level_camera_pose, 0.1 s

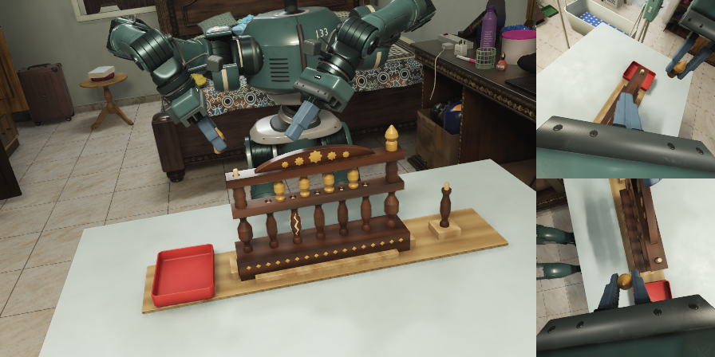R -137 354 881, 43 90 5, 14 -1 -99, 21. L 9 334 834, -64 69 -35, -47 0 88, 0. Base. Camera 623, -5 45 89, 99 11 0
R466589470543590505514499401021 L502583459436569465453500588000 B500500500

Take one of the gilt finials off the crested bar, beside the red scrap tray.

R462596476542590506515500401000 L511582460439574472459501591040
